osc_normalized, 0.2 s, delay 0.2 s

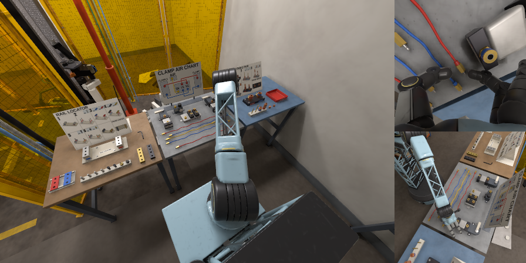R 756 -521 33, 3 -2 -100, 77 -63 3, 32, tips 0 -29 158, 30 125 157, 0 26 160, -30 125 157. Camera 7 165 929, 56 -31 -77, -49 -87 0

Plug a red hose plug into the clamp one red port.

[0.001, -0.002, -0.056, 0.000, 0.000, 0.000, 0.58, 0.000, 0.000, 0.000, 0.000, 0.000, 0.000, 0.000, 0.000, 0.000, 0.000, 0.000, 0.000]
